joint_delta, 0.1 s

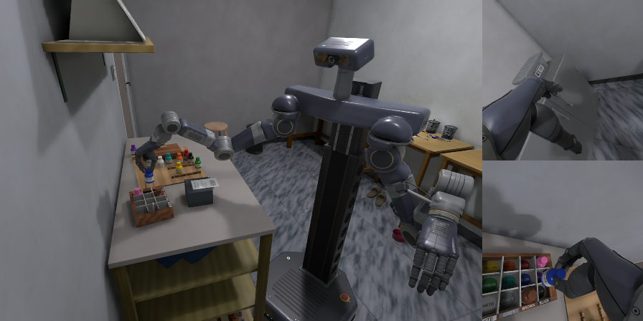R joints 47 65 -36 69 14 -93 37, 582 -510 162, 0 0 -100, 62 -79 0, 13, tips 15 31 124, 23 57 125, 7 59 125, -10 42 56, -22 42 51. L joints 99 37 -42 129 56 -99 -5, 341 419 172, 20 4 -98, -96 -17 -20, 96, tips 15 12 123, 21 -106 124, 4 -106 125, -13 -107 122, -28 -104 102. Torso joints 518. Base. Camera 975 439 680, -63 -64 -44, -72 69 3

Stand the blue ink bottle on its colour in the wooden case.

R458487488477465507562488t501519494i498490496m499491496r500501499l500499501 L500500501500501499500500 B500500500
